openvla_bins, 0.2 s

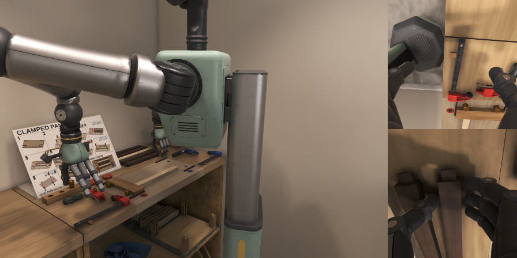R -205 134 1632, 0 97 25, 80 15 -58, 33, tips 0 -26 145, 23 24 147, 0 24 147, -23 24 147. L -372 179 868, -1 97 24, -81 -15 57, 99, tips 0 59 145, 23 -102 129, 0 -58 146, -23 -102 129. Base. Camera 1413, 1 -97 -24

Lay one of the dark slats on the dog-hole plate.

128 128 127 128 128 128 66 128 128 128 128 128 128 128 128 128 128 128 128 127 129 127 128 128 128 201 128 128 128 128 128 128 128 128 128 128 128 128 128 128 128
